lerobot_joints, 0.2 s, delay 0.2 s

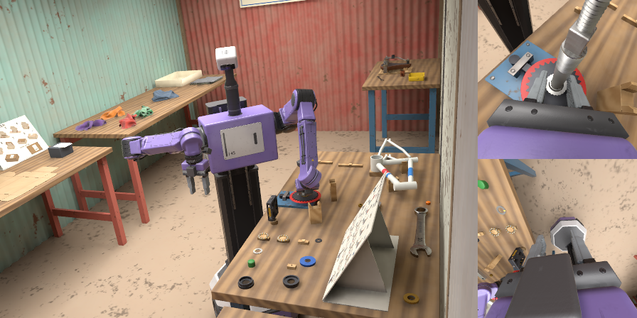R joints 117 62 80 107 -31 -123 125, 470 -280 221, 0 0 -100, -60 -80 0, 51. L joints 128 0 14 96 21 -100 38, 358 194 56, -74 17 -65, 22 97 0, 40. Torso joints 683. Base. Camera 2061 -483 933, -91 21 -35, 27 95 -13
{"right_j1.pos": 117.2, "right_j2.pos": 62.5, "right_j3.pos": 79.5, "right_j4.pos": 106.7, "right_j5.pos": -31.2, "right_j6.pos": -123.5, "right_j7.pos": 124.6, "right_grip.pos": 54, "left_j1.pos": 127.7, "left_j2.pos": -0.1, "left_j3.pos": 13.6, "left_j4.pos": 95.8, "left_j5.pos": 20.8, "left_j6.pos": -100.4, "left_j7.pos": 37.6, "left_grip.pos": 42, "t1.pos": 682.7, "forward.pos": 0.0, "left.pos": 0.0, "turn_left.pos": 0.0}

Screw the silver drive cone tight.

{"right_j1.pos": 117.1, "right_j2.pos": 62.4, "right_j3.pos": 79.5, "right_j4.pos": 106.8, "right_j5.pos": -31.4, "right_j6.pos": -123.2, "right_j7.pos": 124.6, "right_grip.pos": 54, "left_j1.pos": 132.2, "left_j2.pos": -9.5, "left_j3.pos": 25.5, "left_j4.pos": 106.2, "left_j5.pos": -9.1, "left_j6.pos": -93.5, "left_j7.pos": 21.3, "left_grip.pos": 1, "t1.pos": 684.2, "forward.pos": 0.0, "left.pos": 0.0, "turn_left.pos": 0.0}
